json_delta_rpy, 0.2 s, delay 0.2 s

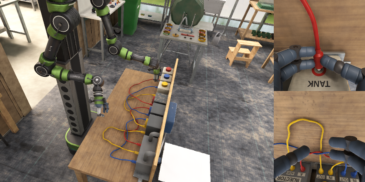R 300 -296 940, 33 -12 -94, -5 99 -14, 29, tips 0 -24 129, 12 23 131, -12 23 131. L 576 311 864, 22 -3 -97, 13 99 0, 6, tips 0 10 126, 12 -13 131, -12 -13 131. Base. Camera 650 -1029 1895, -14 73 -67, 96 26 8

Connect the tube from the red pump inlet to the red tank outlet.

{"right": {"position": {"x": -0.3, "y": 0.0, "z": 0.1}, "grip": 0.24}, "left": {"position": {"x": 4.1, "y": 0.3, "z": 1.0}, "grip": 0.00, "thumb": {"thumb_x": 0.0, "thumb_y": -4.1, "thumb_z": -4.3}, "index": {"index_x": 0.0, "index_y": 3.5, "index_z": -3.2}, "middle": {"middle_x": 0.0, "middle_y": 3.8, "middle_z": -2.8}}, "base": {"forward": -0.3, "left": 0.0, "turn_left": 0.0}}
